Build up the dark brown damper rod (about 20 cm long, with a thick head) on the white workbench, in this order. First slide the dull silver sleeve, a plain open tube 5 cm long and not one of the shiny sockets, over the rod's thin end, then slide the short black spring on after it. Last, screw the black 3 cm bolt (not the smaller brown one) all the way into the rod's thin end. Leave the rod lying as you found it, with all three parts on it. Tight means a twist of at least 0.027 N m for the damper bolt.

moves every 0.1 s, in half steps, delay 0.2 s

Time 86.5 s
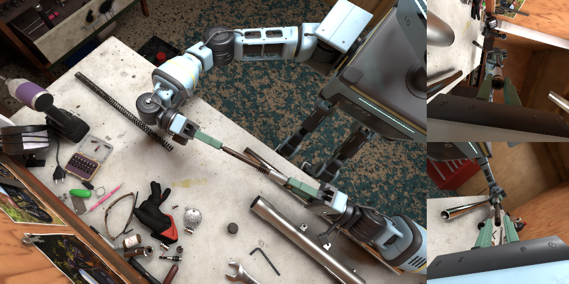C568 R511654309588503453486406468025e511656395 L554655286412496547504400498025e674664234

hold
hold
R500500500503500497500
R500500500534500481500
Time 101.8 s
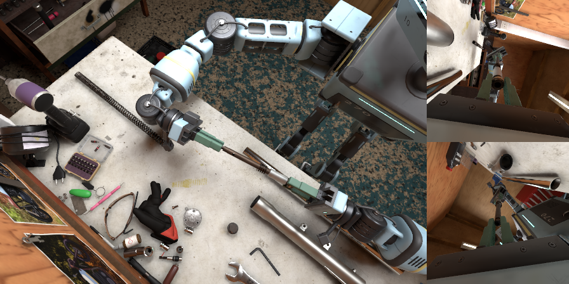C568 R512654309588503453533567566013e511643395 L554655286412495547504400498025e674663234

R500500500592502452500
R500500500592502452500e501480496
R502500499591502450500
R502500499591502450500
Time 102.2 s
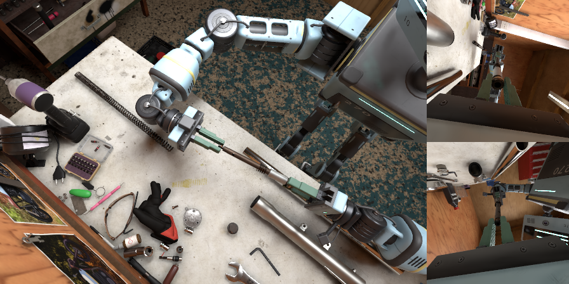C568 R512654309588503453547495588013e511640394 L554655286412495547504400498025e674664234

R502500499591502450500e503480491
R500500500593502449500
R502500499593502449500
R502500499591502450500
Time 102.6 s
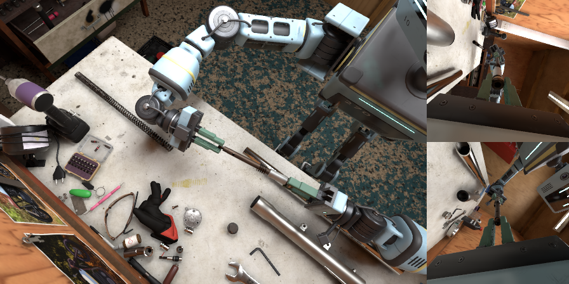C568 R512654308588503453533425558014e511636393 L554655286412496548504400497025e674664234

R502500499564502465500
R500500500527500487500
hold
R500500500
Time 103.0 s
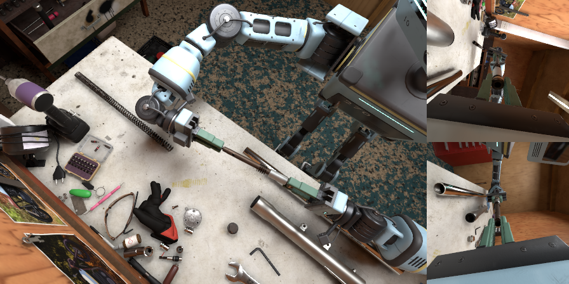C568 R512654308588503453507401508013e512633392 L554655286412495547504400498025e674663234

R502500499500500500515
hold
hold
hold
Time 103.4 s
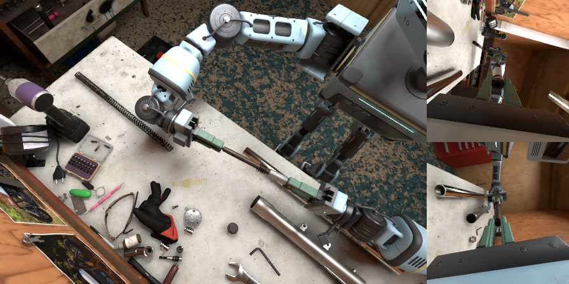C568 R512654308588503453507400507020e512633392 L554655286412496547504400498025e674663234

hold
R495498504
R492498507499500503511
R488496508496500514500
R488494508492498528500e500496506
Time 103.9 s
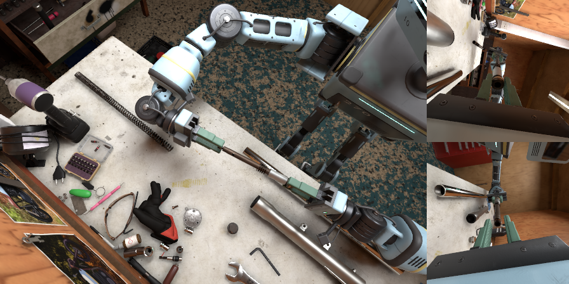C568 R512654309588503453507400507027e512633392 L554655286412496547504400498025e674663234

R493488504490496541500
R498486501487492550500
R504484499487488557500e506468504
R504486499487486559500e507472508
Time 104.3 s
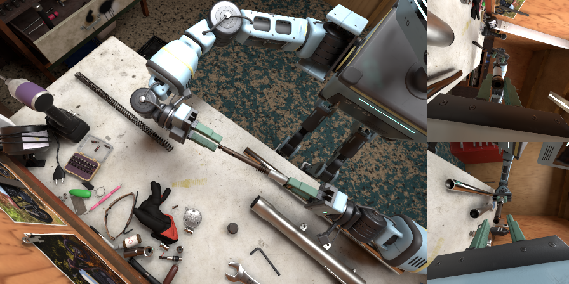C568 R509652310587518454526404512038e512631393 L553655286412496547504400498025e674663234

R500484500487482559500
R500484500489480558500e509468501
R509486495491476556500e508472498
R517492493494474554500e506476494
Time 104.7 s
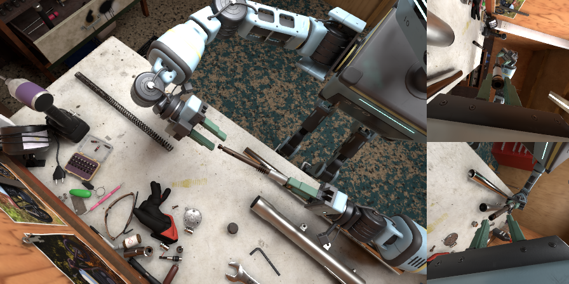C568 R510649310577550460562426527038e514624394 L553655286412496547504400498025e674663234

R525496486496470554500e507480489
R534500481498468553500
R539502479501466550500e509474476
R541498478503464549500e511474469
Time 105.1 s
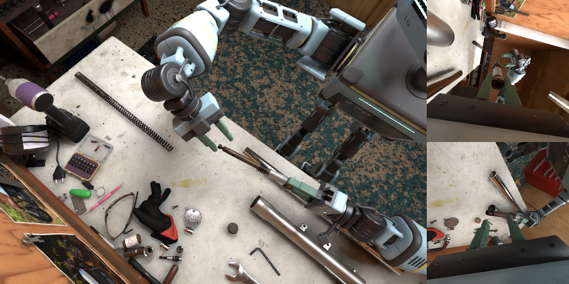C568 R513647308557576470579458545038e515618393 L554655286412496547504400498025e674663234

R539500479507462548500
R539498479508462546500e515474455
R539498479512462543500e516476451
R536500480515462541500e521472447
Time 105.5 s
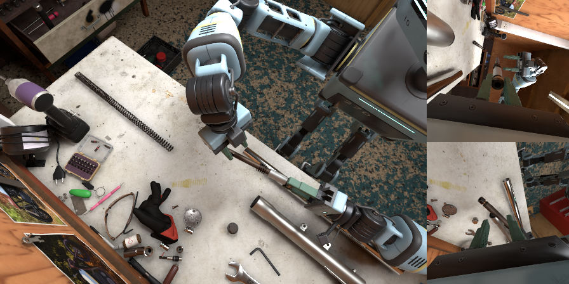C568 R522647303531594485574487566038e518612386 L553655286412496547504400498025e674663234

R530506482514466536500e521474455
R524518488510474526500
R511532496509486514500
R504542499504494505500
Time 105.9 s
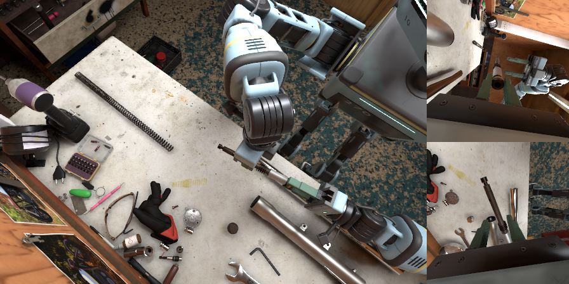C568 R529647299503600499554500584038e522606376 L554655286412496547504400498025e674663234

R500538500
R498524501500500500462
R500512500
hold
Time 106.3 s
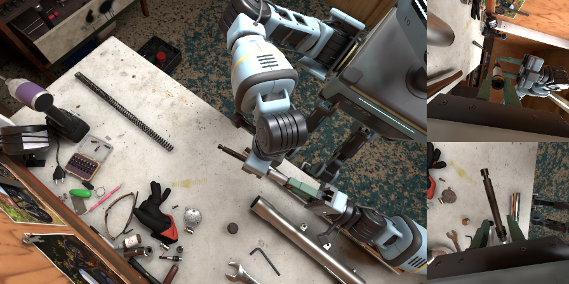C568 R531655298496600502548500588038e522608373 L553655286412496547504400498025e674663234

hold
R500500500
hold
hold
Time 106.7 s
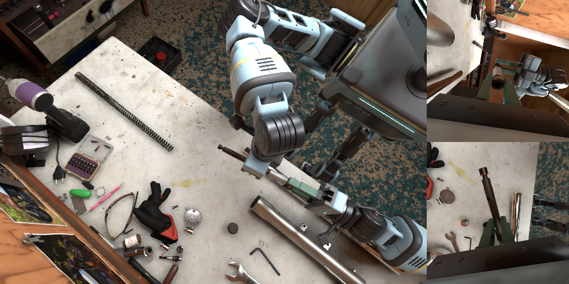C568 R531656298496600502547500588014e522608373 L554655286412496547504400498025e674663234

L500498500501500502525
hold
hold
hold
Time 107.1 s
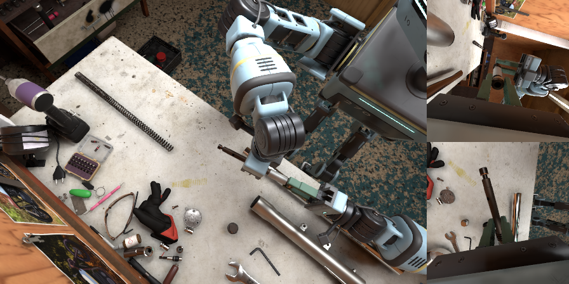C568 R531656298496600502547500588014e522608373 L554655286412496547504400498031e674664234

R498498501 L504500499
R495498504 L511500494
R489498506 L522500489
R480498511499498498500 L536502480
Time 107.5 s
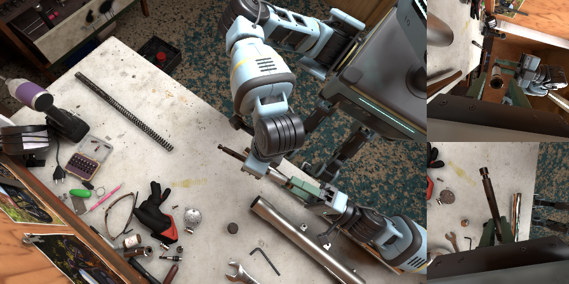C568 R531657298496600503548500588014e522608373 L554655286412495547505400498050e674664234

R472502517499496498500 L550502473
R465508522500488500500 L564502465
R460516525500480500500 L570502463e575518499
R455522529500474500500 L564502465e570518503
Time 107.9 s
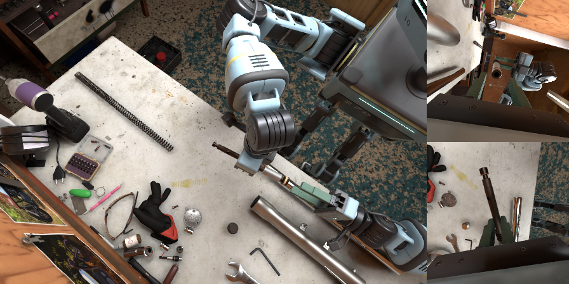C568 R526657301496600502546500589014e520610376 L561655282412495547505400498050e683667233

R451528530499466498500 L550500473
R450536533499460498500 L534500483
R452540532500458500500e487526538 L520500489
R452540532500456500500e490524535 L509500495
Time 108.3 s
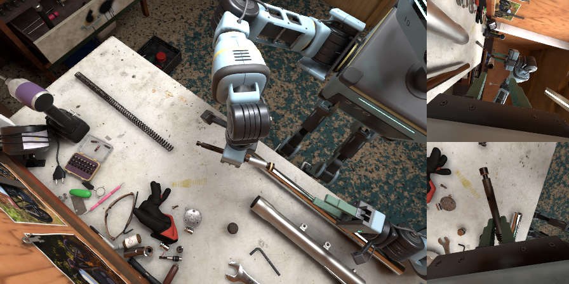C568 R517662307496600502527499596014e517615383 L575655275412495547504400498050e698671234

R452538532499454498500e490528535
R452540532499454498500e491528532
R453538530500456500500
R457540529500458500500
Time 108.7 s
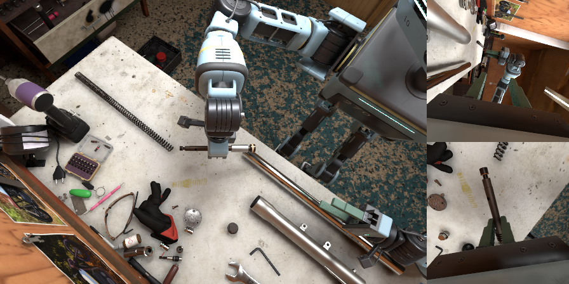C568 R506671314497600500494499600014e514622391 L578655273412495547504400498050e701672234

R460542527500462500500
R467544523500470500500
R476542516500478500500
R486538509500486500500
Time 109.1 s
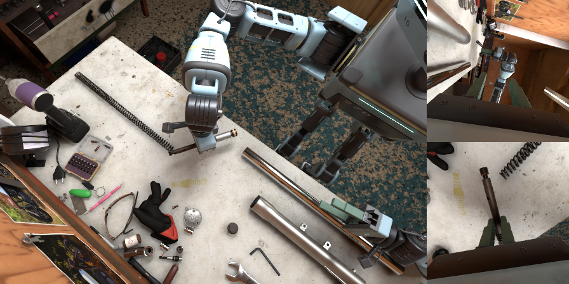C568 R496681320498600499462500593014e513627397 L578655273412495548505400498050e701672234

R494534506500492500500
R497528503
R500518500
R500510500
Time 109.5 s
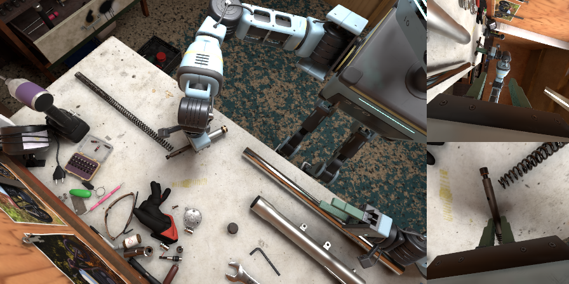C568 R492690323498600499451500587014e512632399 L578655273412495548504400498050e701672234

hold
R500502500
hold
hold
